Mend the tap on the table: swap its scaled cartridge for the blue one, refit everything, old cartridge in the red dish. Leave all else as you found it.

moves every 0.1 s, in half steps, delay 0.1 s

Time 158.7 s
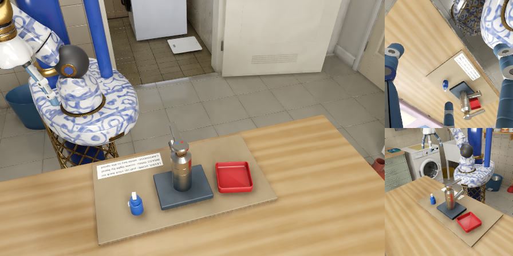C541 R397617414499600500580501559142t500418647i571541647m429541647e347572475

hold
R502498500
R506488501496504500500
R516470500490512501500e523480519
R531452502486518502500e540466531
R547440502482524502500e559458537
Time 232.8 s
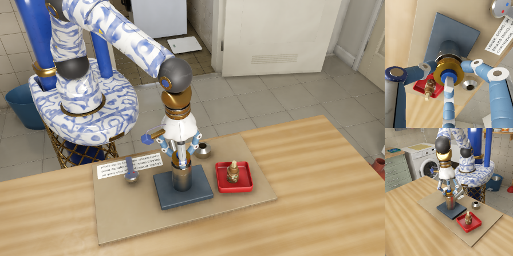C541 R489658400500600500498500600042t500471646i525515646m476514646e424571444

R500500500500614502500
R500500500500614502500
R500498500502616502500
R500498500502616502500t500528486i466478476
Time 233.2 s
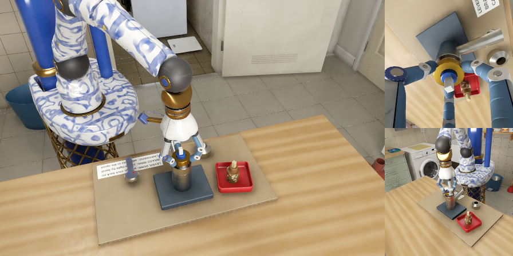C541 R489658400500600500576500566042t500471646i525515646m476514646e428570448

R500500500502614502500
R500500502502614500500
R500500502500616500500
R500500502502616502500
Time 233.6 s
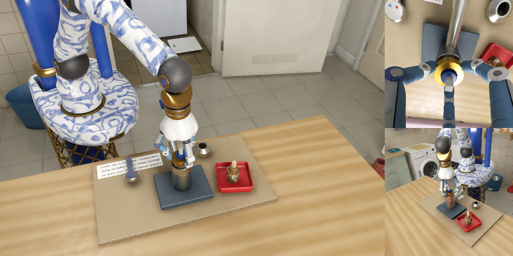C541 R489658400500600500599500484042t500471645i525515646m476515646e431570451

R500500502502614502500
R500500500502614502500
R500500502500616500500
R500500502500616500500
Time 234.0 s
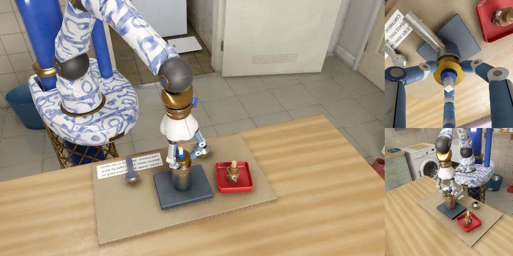C541 R488658400500600500551501414042t500471645i525515646m476515646e434570454

R502500502500614500500
R502500500502614500500
R502500500502616500500
R502500500500616502500
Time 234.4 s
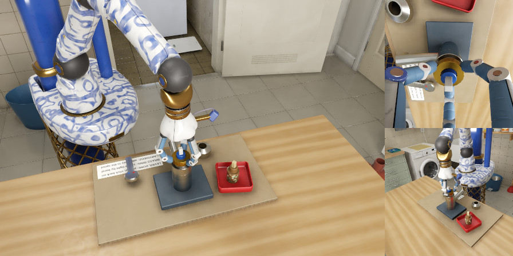C541 R488658400500600501467501406041t500471645i525514646m476515646e437570457

R502500500500614502500
R502500500500614500500
R502500500500616500500
R502500500500616502500
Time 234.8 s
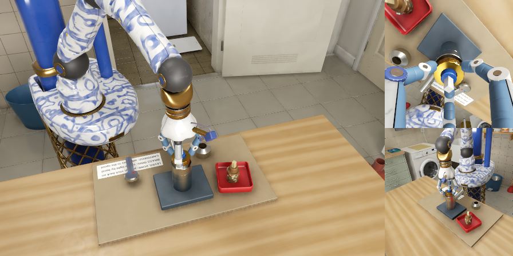C541 R488658400500600500406500465041t500471645i525514646m476515646e441570461

R502502500500614502500
R502500500500614500500m533478477
R502500500502616500500
R502502500502608500500
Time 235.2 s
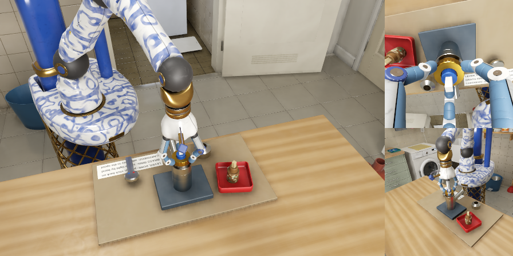C541 R488658400500600500413500550041t500471645i525514646m476515646e444572464

R502500500500566502500
R502500500500522502500
hold
hold
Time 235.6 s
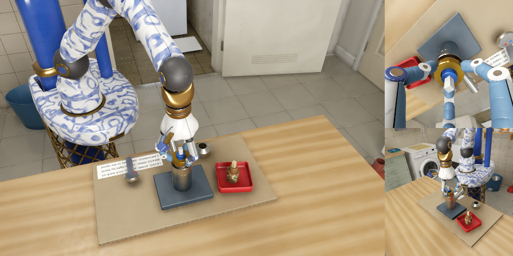C541 R488658400499600500440500580041t500471645i525514646m476515646e447573466

Rt500515495i481488491m518488491
Rt500501500i499500500m501500500
Rt500499500i501500500m499500500
R500502500502492498500t500499500i501500500m499500500
R500502500500452498500t500498500m499500500
R500500500500408500500t500498500i501500500m498500500
R500498498498390500500t500497499m498501499
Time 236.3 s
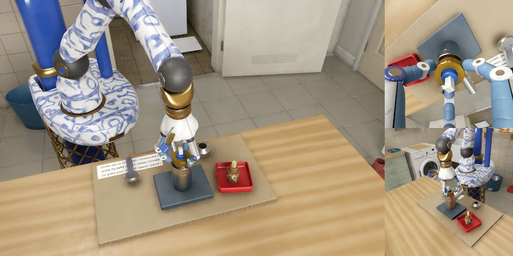C541 R489658401500600500429500570048t500468646i528517646m474516646e446573466

R500500498498386498500t500499499i501500499
R498500500500386498500m499501500
R498500500500386500500t500501500
R500500500498386500500t500500501i501501501m499501501
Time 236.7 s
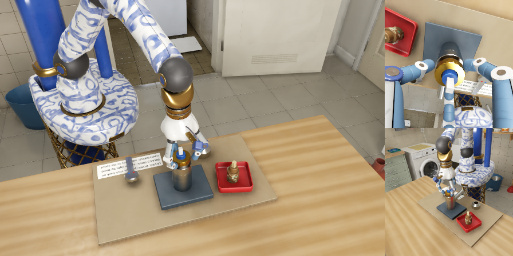C541 R489658400500600500400500492051t500466645i529517646m472517646e442571462

R500500500500386498500t500499501m498501500
R498498500500388498500t500498501i501501501m498500500
R500498500500388498500
R500500500498386500500
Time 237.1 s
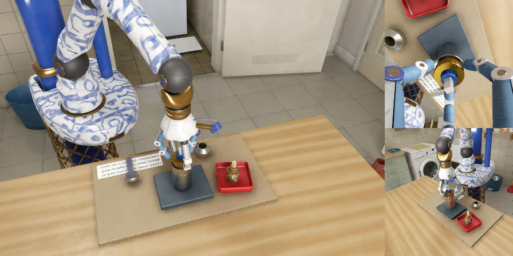C541 R488658400500600500441500419054t500466646i530518647m470518646e438570459

R500500500498386500500t500499500
R500500500500386498500i501500500
R500500500500386498500
R498500500500386500500
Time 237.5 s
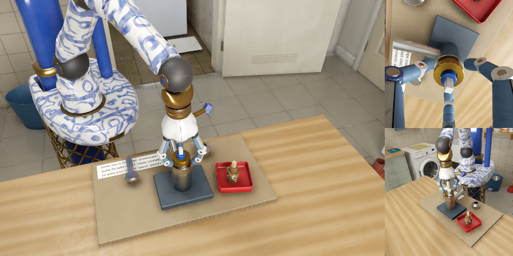C541 R489658400500600500524500403055t500465646i531518647m469518646e435570455

R498500500498388500500
R500500500498388498500
R500498500500386498500
R500498500500386500500
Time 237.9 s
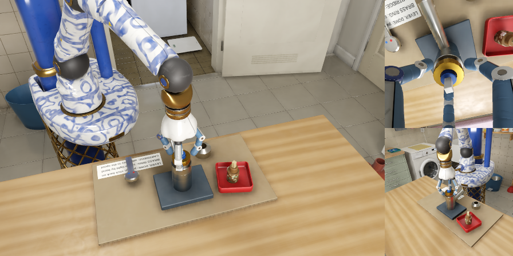C541 R489658400500600500589500455055t500464646i531518647m469518646e432569452

R500500500498386500500
R500500500498386498500
R498500500500386498500
R498500500500386500500
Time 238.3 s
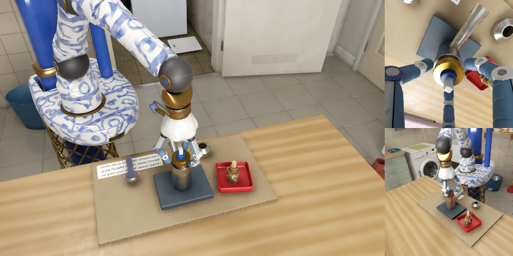C541 R489658400500600500592500539055t500464646i531518647m469518646e429570449

R500500500498388498500
R500500500498388498500
R500500500500386498500
R500500500500386498500
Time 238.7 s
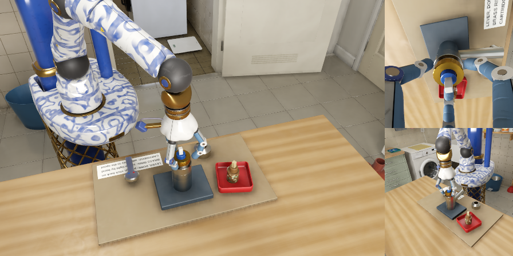C541 R488658400500600500530500595055t500464646i531518647m469518646e425571445

R498500500498386498500
R498498500498386498500
R500498500498394498500e490506487
R500500500500434500500
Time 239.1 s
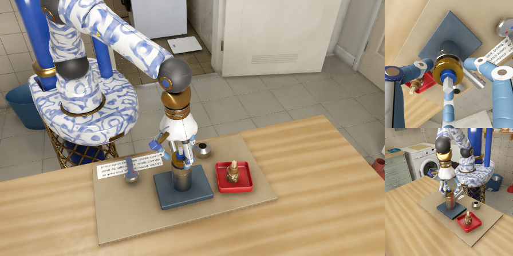C541 R488658401500600500447500585055t500464646i531518647m469518646e422572441

R500500500500478500500
hold
hold
Rt500502500i497499500m502499500
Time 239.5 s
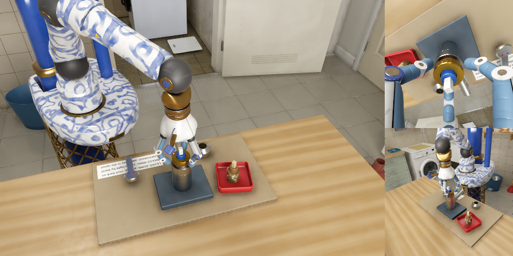C541 R489658400500600500425500566055t500464646i531518647m469518646e421573440

Rt500507500i492496500m507496500
Rt500511500i489494500m510495500
Ri493496500m507496501
Rt500510496i487492494m513492494
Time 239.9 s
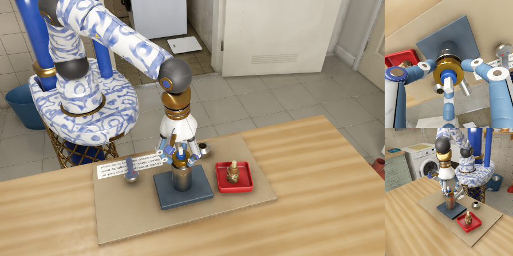C541 R489658400500600500425500566045t500469647i526515648m473516647e421573440

Rt500521489i472484483m528484483
R498500502500508500500t500530483i463479473m537479473
R500498502500548500500t500529485i464480475m537480475
R500496500500592502500m536481477
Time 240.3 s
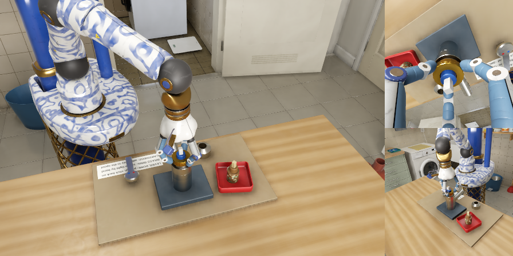C541 R489659400500600500430500571042t500471645i525513646m474514646e421573440

R500496500502612502500
R500496500502614502500
R500496502500614502500
R500496502500616502500
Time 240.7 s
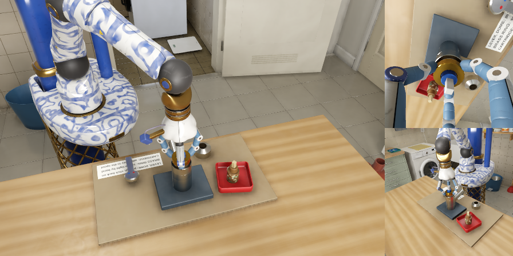C541 R489659400500600500505500600042t500471645i526513646m475515646e425571443

R500496500502616500500
R500496500502616500500
R500496500502616502500
R500496500502616502500t500527487i463482476m534479477
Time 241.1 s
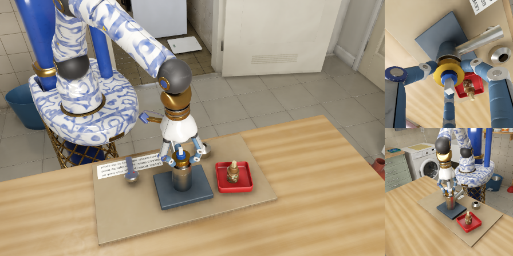C541 R488659400500600500580500559042t500471645i526513646m475515646e428570448

R500494500502616502500
R500494500502614502500
R500496500502614502500
R500496500500616502500
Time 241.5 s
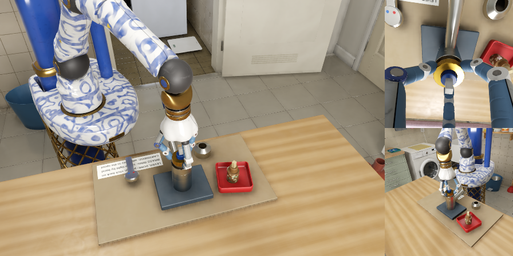C541 R488658400500600500597500477042t500471645i525514646m475515646e431570451

R500494500500616500500
R500494500502616500500
R500494500502616500500
R500496500502616500500
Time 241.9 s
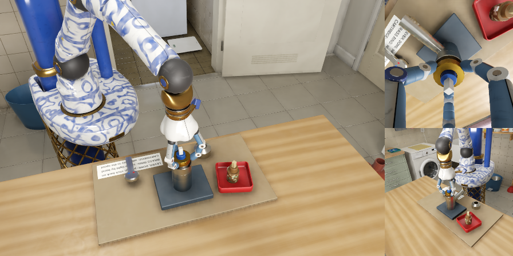C541 R489658400500600500544500410042t500471645i525514646m474515646e434570454

R500494500502616500500i463483475
R500494500502614502500
R500494500500614502500
R500494500500616500500
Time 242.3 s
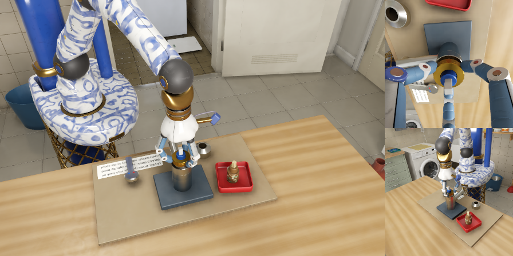C541 R489658400499600501459500409042t500471645i525514646m474514646e438570457

R500494500500616500500
R500494502500616500500m536480476
R500494502500616500500
R500494502500612502500
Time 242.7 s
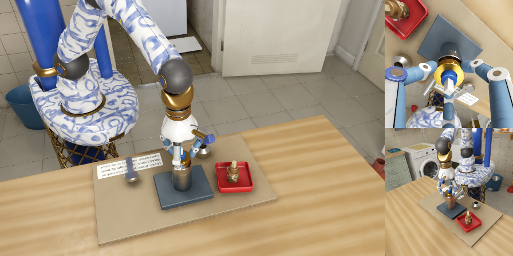C541 R489658400500600500404500474042t500472645i525515646m474515646e441571461

R500494502500600502500
R500494502500588500500
R500494502500574500500
R500494502500562500500
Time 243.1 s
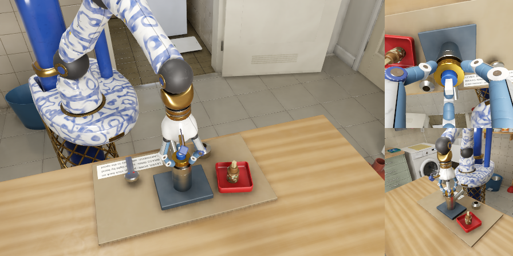C541 R488658400500600500411500545042t500472645i525515646m474515646e444572464

R500494502500552500500
R500494502500544500500
R502494502502534500500
R500494502502524500500
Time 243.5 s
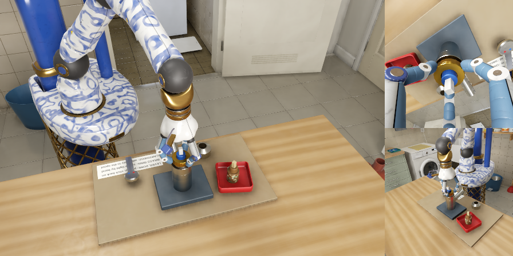C541 R488658400500600500433500574042t500472645i526514646m475516646e446573466

R500494502500514500500
Rt500526487i460484474m534477476
hold
hold
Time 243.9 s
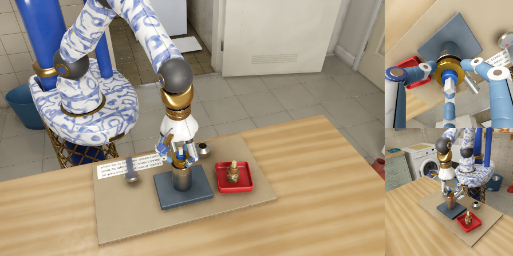C541 R488658400500600500440500580042t500472645i527513646m476516646e447573466

Rt500514495i478491491m519487491
Rt500501500i500499500m501500500
Rt500499500i501500500m500501500
Rt500499500m499501500
Rt500499499i500501499m498500499
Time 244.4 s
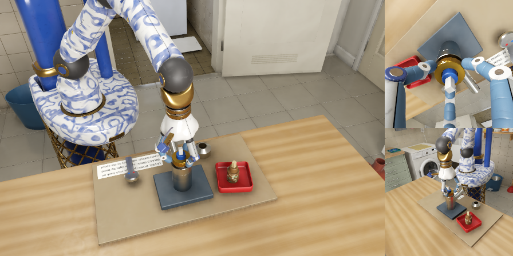C541 R489658400500600500440500580047t500470646i530514647m475517646e447573466

R500494500t500498499i501501499m498501499
R500470500t500490500i507506500m492503500e501498508
R500442502500498500500t500490501i508507500m491504501e498494514
R506424515500486500500i505505500
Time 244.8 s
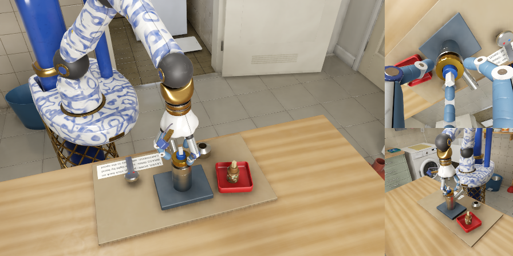C541 R489653400500600500440500580058t500463645i533518646m470519646e447573467

R512424531500472502500t500497501i502502500
R523452558500448502500m498500500
R532486581500426500500
R535508588500412500500
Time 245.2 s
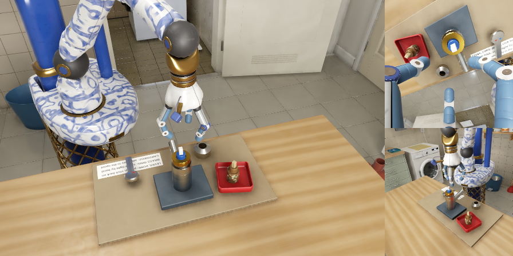C541 R493641410500600500419500558068t500458647i537521646m465521646e443569471

R535520584500404500500
R532536577500402500500
R526554567500400500500
R522570552500400500500
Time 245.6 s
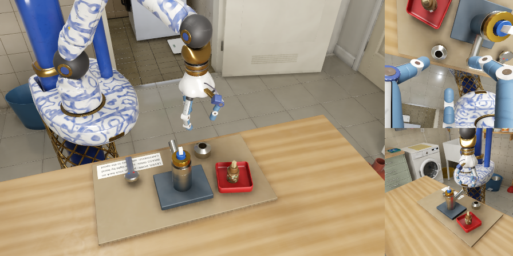C541 R500647428500600500401500489068t500458647i537521646m464521646e439565477

R517582538500404498500
R511590525502414498500
R504590514502428498500
R500576504500452498500
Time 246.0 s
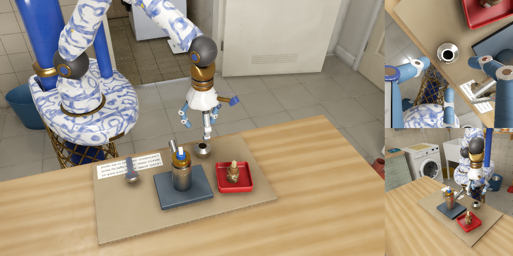C541 R503665435500600500431500428068t500458647i537521646m464521646e442567476

R500556500500474500500
R500528500500490500500
R500508500
hold
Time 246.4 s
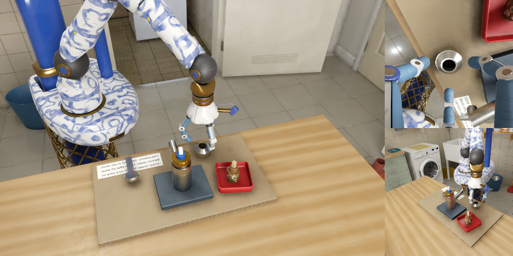C541 R503676435499600500445500417068t500458647i537521646m464521646e446571473

hold
R502524500
R502546500
R502552500
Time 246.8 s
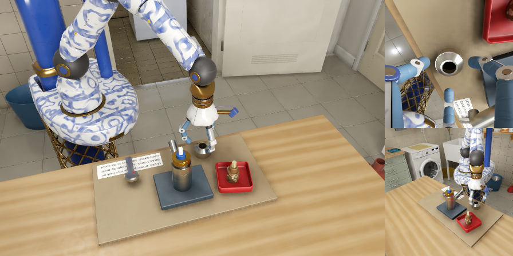C541 R503679436500600500445500417068t500458647i537521646m464521646e447571473

R500544500
R498526500
hold
hold
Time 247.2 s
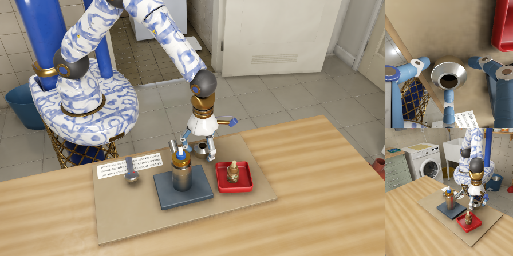C541 R504687436500600500444500417068t500458647i537521646m464521646e451575472

hold
Rt500503500i498499500m502499500
Rt500508500i493496500m507496500
Rt500512500i490494500m510494500
Rt500512500i490494500m510494500
Rt500505500i491495500m509495500
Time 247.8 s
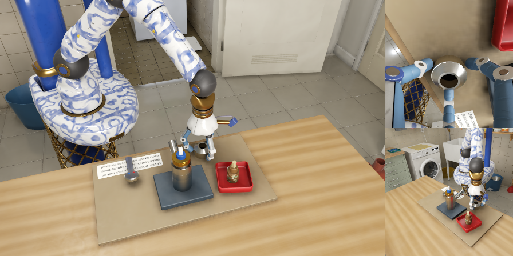C541 R504687436500600500444500417054t500466647i531518647m470518646e451575472

Rt500511496i486492495m514492495
Rt500523490i472483485m528483485
Rt500533483i461478474m538478474
R500496500t500532484i462478475
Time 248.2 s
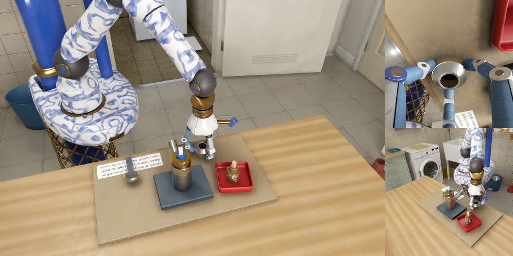C541 R504687436500600500444500417049t500468647i529517647m472516647e451575472

R500474500500498500500t500531484m537479476
R500446500500494500500
R500422500500476498500t500530485
R500408498500456498500
